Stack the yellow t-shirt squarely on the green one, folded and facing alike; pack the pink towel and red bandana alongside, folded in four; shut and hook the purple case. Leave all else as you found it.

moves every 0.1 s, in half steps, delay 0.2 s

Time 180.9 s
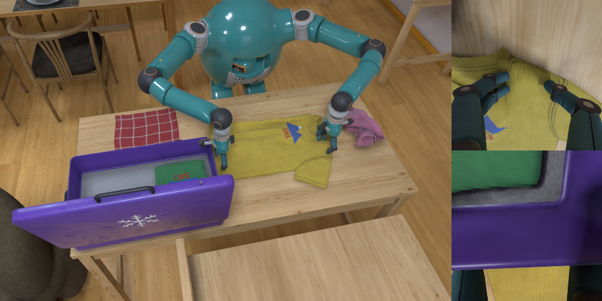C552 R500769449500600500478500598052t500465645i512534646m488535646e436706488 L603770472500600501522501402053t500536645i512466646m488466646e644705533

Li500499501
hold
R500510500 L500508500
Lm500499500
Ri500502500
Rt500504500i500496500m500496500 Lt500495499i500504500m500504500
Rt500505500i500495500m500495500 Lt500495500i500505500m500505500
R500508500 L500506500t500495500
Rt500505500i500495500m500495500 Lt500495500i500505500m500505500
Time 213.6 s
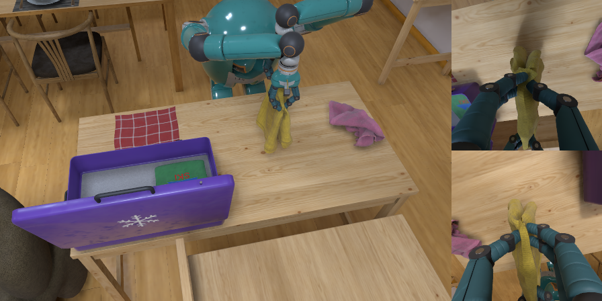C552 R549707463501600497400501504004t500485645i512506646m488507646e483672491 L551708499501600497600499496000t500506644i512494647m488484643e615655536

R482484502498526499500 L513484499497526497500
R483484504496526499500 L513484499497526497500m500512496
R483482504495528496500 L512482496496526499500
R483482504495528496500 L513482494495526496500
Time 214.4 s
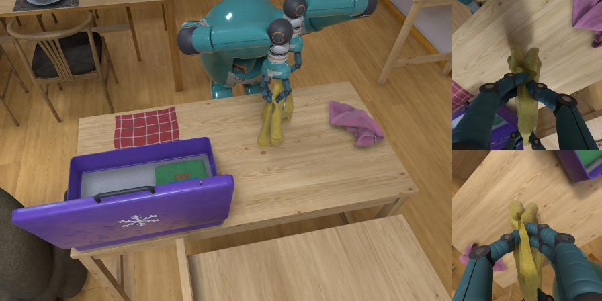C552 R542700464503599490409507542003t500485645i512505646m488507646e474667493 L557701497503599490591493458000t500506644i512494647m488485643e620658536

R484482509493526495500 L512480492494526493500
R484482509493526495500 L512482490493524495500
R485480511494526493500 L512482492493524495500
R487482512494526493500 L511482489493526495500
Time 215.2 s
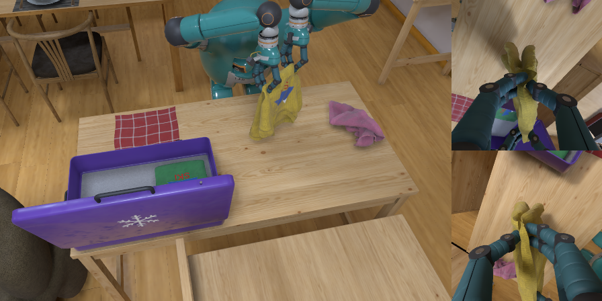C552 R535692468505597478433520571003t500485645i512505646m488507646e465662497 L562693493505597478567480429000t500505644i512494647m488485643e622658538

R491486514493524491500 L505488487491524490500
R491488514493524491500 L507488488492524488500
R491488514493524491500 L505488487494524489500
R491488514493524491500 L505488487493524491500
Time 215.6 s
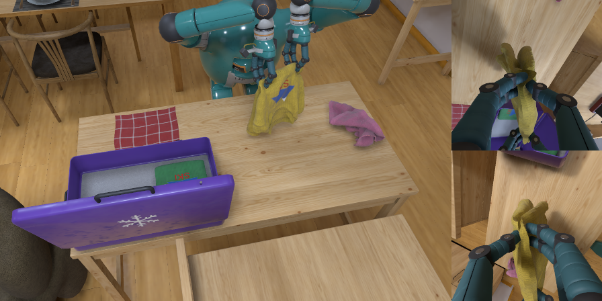C552 R533689471508596472449528581003t500486645i512505646m488507646e460659499 L564691490507596472552472419000t500505644i512494648m488485643e622658538

R491488514493526491500e483484517 L505490487493524491500e502496505
R492490516494526489500 L505490487491524490500
R492490516494524489500 L505490487493524491500
R493494512494518493500 L502492488495520492500
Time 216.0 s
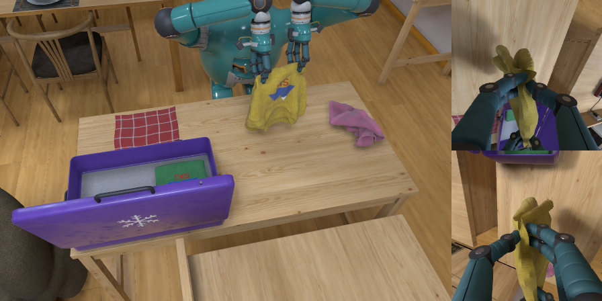C552 R531687474509593465466536587003t500486645i512505646m488506646e457657501 L565688487509593465534465413000t500505644i512494648m488485643e623658538

R496496509495514496500 L502496490496514494500
R498498506499508497500 L502498494
hold
hold
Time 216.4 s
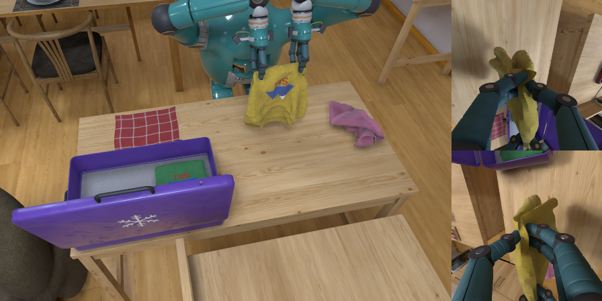C552 R530686476509591460480541589002t500486645i512505646m488506646e454655504 L565687484509592461521460411000t500505644i512494648m488485643e623658538

hold
hold
B500498500
B501494500
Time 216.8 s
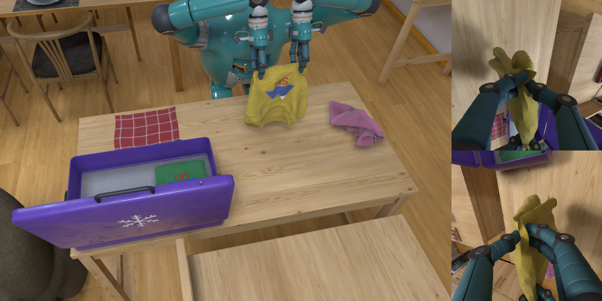C552 R530685476509592461480540589002t500486645i512505646m488506646e454655504 L565687484509592461521460411000t500505644i512494648m488485643e623658538

B502490500
B502487500
B502484500
B503481500
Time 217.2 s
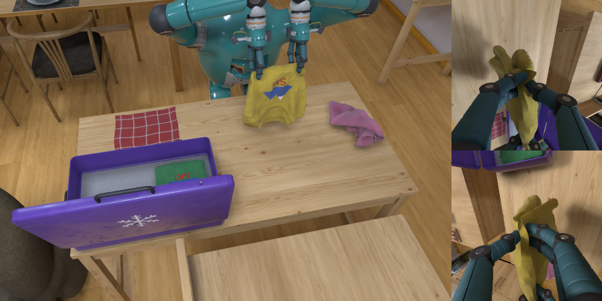C552 R528685475509592461480540589002t500486645i512505646m488506646e452655503 L563687483508592461521460411000t500505644i512494648m488485643e621658538

R498498499 B504477500
B504474500
B504472500
B504470500
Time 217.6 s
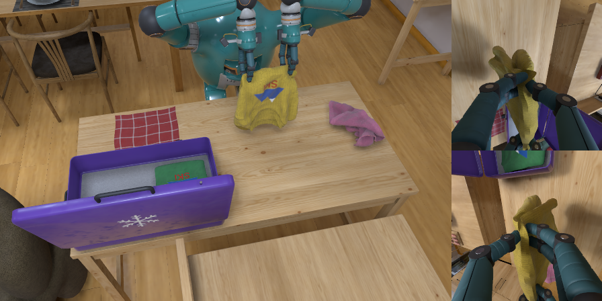C552 R519685472509592461480540589002t500486645i512505646m488506646e445655500 L555687480508592461521460411000t500505644i512494648m488485643e614658535

B505468501
B505466501
B506464500
B506462500
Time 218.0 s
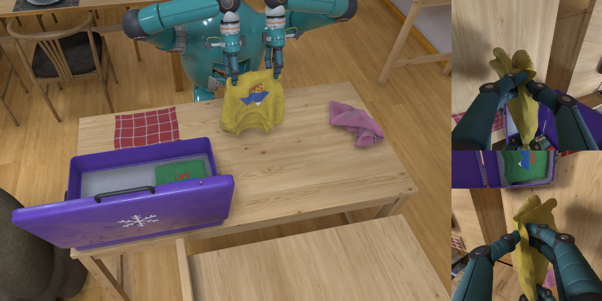C552 R507685467509592461480540589002t500486645i512505646m488506646e433655495 L542687475509592461521460411000t500505644i512494648m488485643e602658530

B506461500
B506461500
B506461500
B506461500
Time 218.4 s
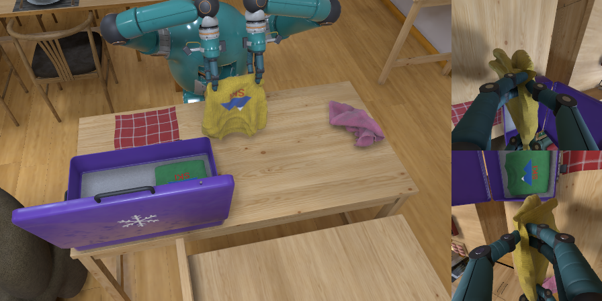C552 R491685461509592461480540589002t500486645i512505646m488506646e417655489 L527687469509592461521460411000t500505644i512494648m488485643e586658524

B506461500
B506461500
B506462501
B505463501
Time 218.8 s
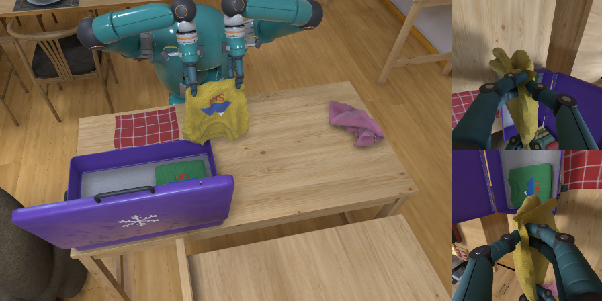C552 R476685455509592461480540589002t500486645i512505646m488506646e402655483 L511687463509592461521460411000t500505644i512494648m488485643e571658518

B505465500
B505467500
B505469500
B505471500
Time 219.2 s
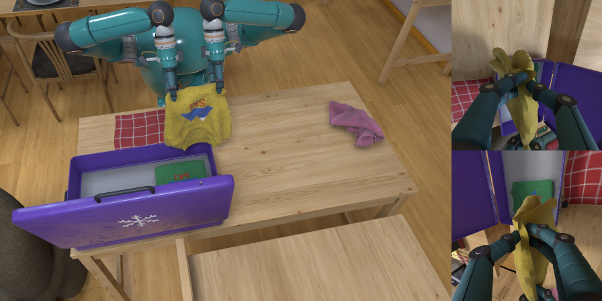C552 R461685449509592461480540589002t500486645i512505646m488506646e387655477 L496687457509592461521460411000t500505644i512494648m488485643e556658512

B504473500
B503476500
B503479500
B503482500
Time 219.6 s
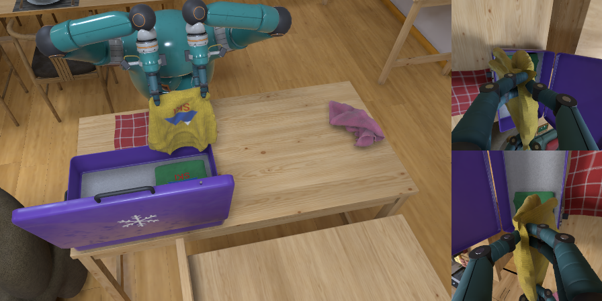C552 R449685444509592461480540589002t500486645i512505646m488506646e375655472 L485687452509592461521460411000t500505644i512494648m488485643e544658507

B502485500
B502489500
B501492500
hold
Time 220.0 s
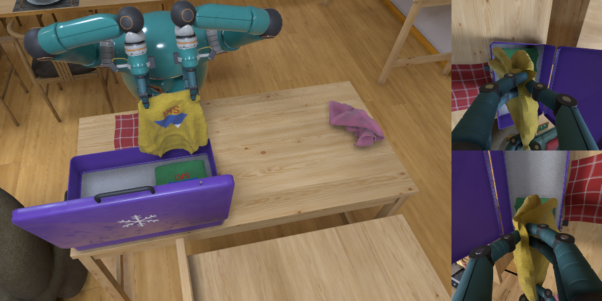C552 R442685441509592461480540589002t500486645i512505646m488506646e367655469 L478687450509592461521460411000t500505644i512494648m488485643e536658504

hold
hold
R502500501
hold
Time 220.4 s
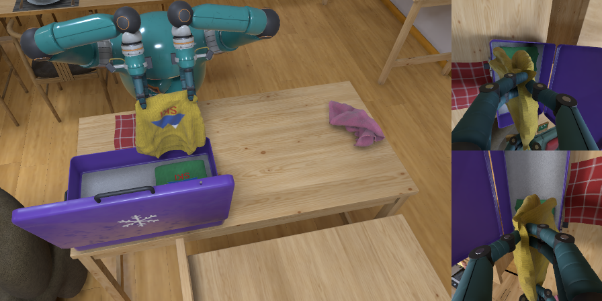C552 R441685441509592461480540589002t500486645i512505646m488506646e365655468 L477687449509592461521460411000t500505644i512494648m488485643e534658504

hold
hold
hold
hold
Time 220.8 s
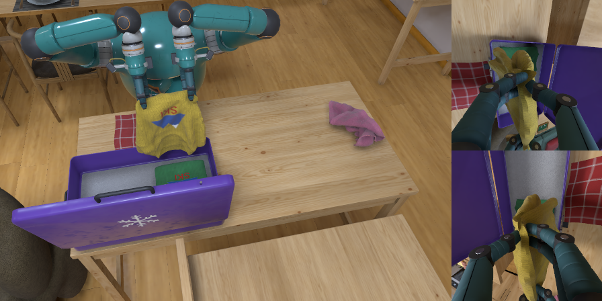C552 R441685441509592461480540589002t500486645i512505646m488506646e365655468 L477687449509592461521460411000t500505644i512494648m488485643e534658504

hold
hold
hold
hold
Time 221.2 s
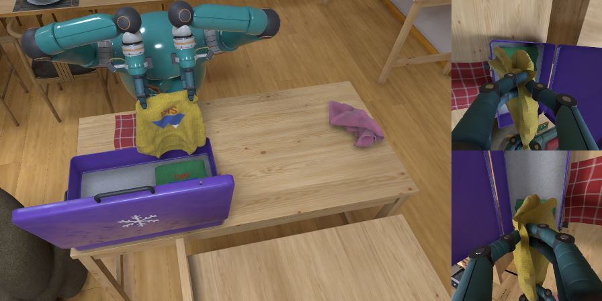C552 R441685441509592461480540589002t500486645i512505646m488506646e365655468 L477687449509592461521460411000t500505644i512494648m488485643e534658504

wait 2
R503500493 L503500493
R506498485 L506498485498500499500
R507498475498500499500 L507498475
R510498469496500499500 L508498469498500499500
R510500468 L508498467496500499500
R510500468496500499500 L510498468
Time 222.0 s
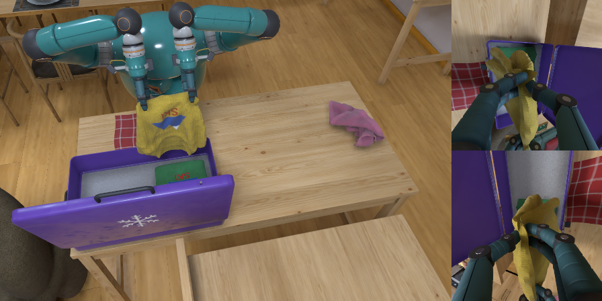C552 R442685438509591460480541589002t500486645i512505646m488506646e366655468 L478686446509591460521459411000t500505644i512494648m488485643e534658503

R510498468 L510498468496502499500
R510498468496502500500 L509500465
R509500465496502500500 L509500465496500499500
R509502465496500499500 L510500468496500499500
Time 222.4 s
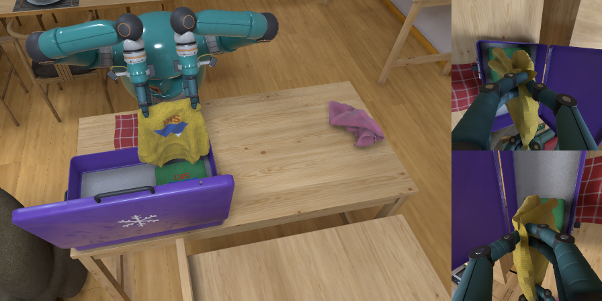C552 R445685431510590459480543588002t500486645i512505646m488506646e369656466 L480686439510590458520457412000t500505644i512494648m488485643e533660501

R508500467496500499500 L508498467496500499500
R510500468 L508500467496500500500
R510500468496500499500 L508502467
R508502467 L511502466496500499500
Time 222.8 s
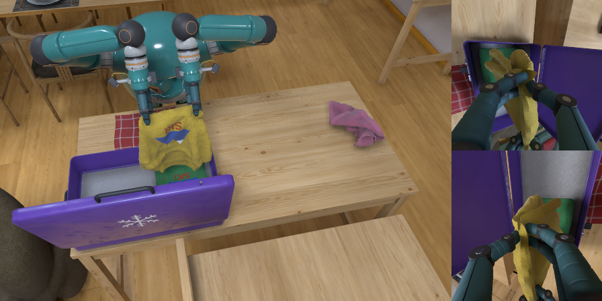C552 R447685424510589456480545587002t500486645i512505646m488506646e372658464 L482686432510589456520455413000t500505644i512494648m488485643e531661499

R508504467 L508502467
R508504467496500499500 L508504467
R508506467 L508506467498500499500
R508508467 L508506467496500500500
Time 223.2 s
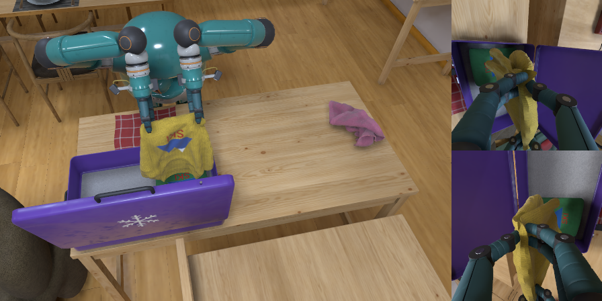C552 R449685417510589455480546587002t500486645i512505646m488506646e376659463 L484686424511589455520453414000t500505644i512494648m488485643e529662497

R508508467498500499500 L508508467
R508508467496500500500 L508510467496500499500
R508510469 L506510468
R505514470496502499500 L508512469496500499500
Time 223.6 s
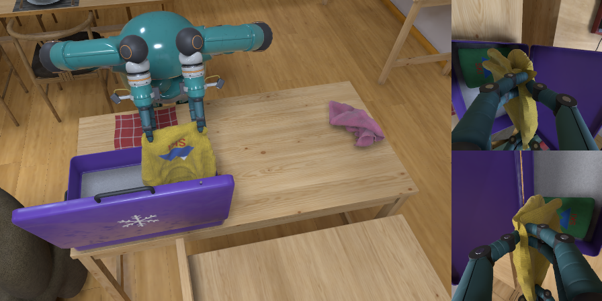C552 R451687409511588454480548586002t500486645i512505646m488506646e379661461 L486688417511588453520452414000t500505644i512494648m488485643e528664494

R504520472496502499500e504508495 L506518472
R505524476496500499500e501506496 L505524476496500500500
R505528482496500499500 L505528482
R503530486496500499500 L505532487496500499500e509508499
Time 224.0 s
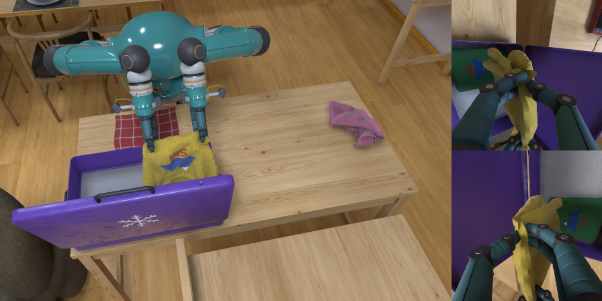C552 R452690402511587451481550585002t500486645i512505646m488506646e381663460 L487691410511587452519450415000t500505644i512494648m488485643e526666492

R502532488 L502532488
R502532488498500499500 L502530488498502499500
R505530482496500499500 L502530484496502500500
R504528478 L506528479
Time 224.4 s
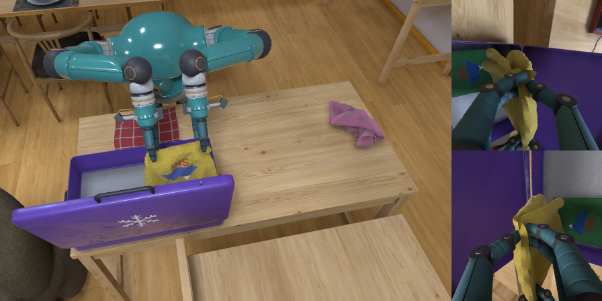C552 R453696399511586449481552583002t500486645i512505646m488506646e381665458 L488697407512585449519448417000t500505644i512494648m488486643e527668491

R506524474496500499500 L506524474498500499500
R506518472 L506518472496500499500
R507516471496500499500 L507516471
R507514471496500500500 L508514469496500499500
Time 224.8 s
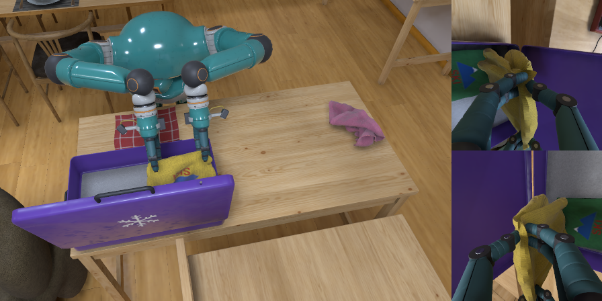C552 R454702395512584448482554582002t500486645i512505646m488505646e381669457 L489703403512584448518446418000t500505644i512494648m488486643e528672489

R506512468 L507512466
R506510468496500499500 L507510466496500499500
R508508467 L508508467
R508506469 L508506469
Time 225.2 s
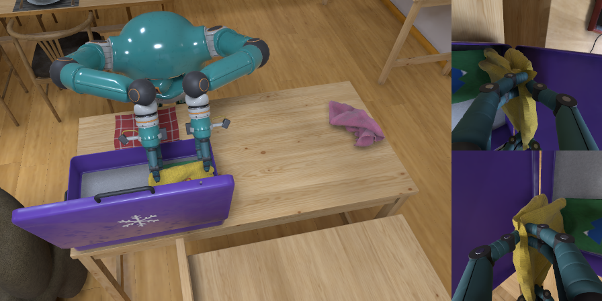C552 R455705388512583446482555581002t500486645i512505646m488505646e384671455 L491706396512583446518444419000t500505644i512494648m488486643e526674487

R506504474498500499500 L506504474497500501500
R503502480 L503502482
L502500490498500499500
R501500498498500499500
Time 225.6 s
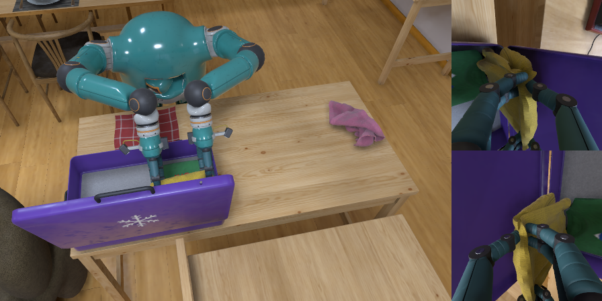C552 R457707381513582445482557580002t500486645i512505646m488505646e389674454 L492708389512582445518443420000t500505644i512494648m488486643e522677484

hold
hold
hold
hold
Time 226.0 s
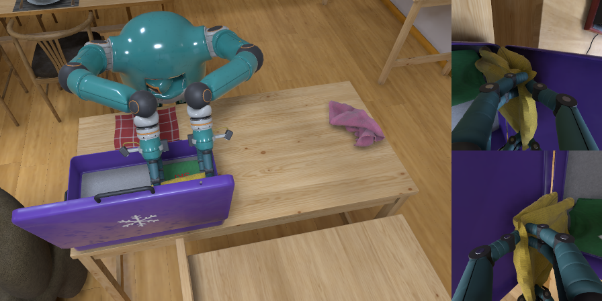C552 R457707380513582444482558580002t500486645i512505646m488505646e389674454 L492708388513582444518443420000t500505644i512494648m488486643e521677483

hold
hold
hold
hold
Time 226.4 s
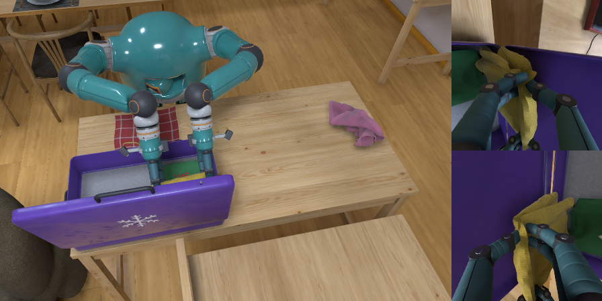C552 R457707380513582444482558580002t500486645i512505646m488505646e389674454 L492708388513582444518443420000t500505644i512494648m488486643e521677483

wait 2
R500504504502500501500 L500504504502500501500
R498510510504500501500 L498510510504500501500
R497516518506500502500 L495516518506500500500
R494520521506502502500 L493520523506500500500
